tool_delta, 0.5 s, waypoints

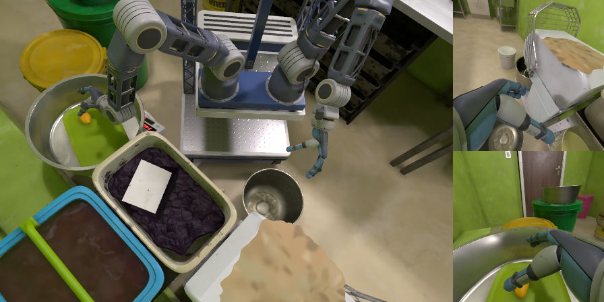R -417 907 580, -79 61 -9, -14 -4 99, 79, tips 13 -6 105, 20 85 105, 5 85 105, -8 33 56. L 308 744 317, -70 58 -41, -66 -32 68, 81, tips 13 10 103, 18 -89 104, 3 -89 105, -11 -90 102. Camera 1520, 11 90 42, 99 -12 0

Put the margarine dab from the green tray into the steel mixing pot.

R467491508481489514499t500500500i500500500m500500500r500500500 L500500500500500500500
